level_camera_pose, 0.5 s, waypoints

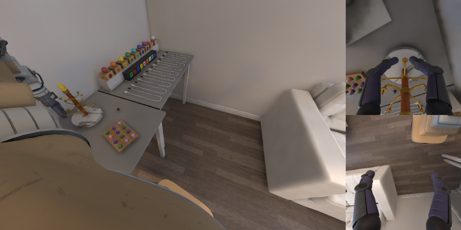R 488 283 -7, 0 100 0, -85 0 53, 126, tips 0 -74 146, 0 74 147. L -603 489 415, 0 100 0, -65 0 76, 24, tips 0 22 146, 0 -19 146. Base. Head 32 50. Camera 586, 0 77 64, 100 0 0
R622571248500600500415500553126t500500500i500500500 L349622354500600500435500576024t500500500i500500500 B500500500 E500500

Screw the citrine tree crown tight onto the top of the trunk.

L349621354500600500435500576038t500506500i500491501 E499500
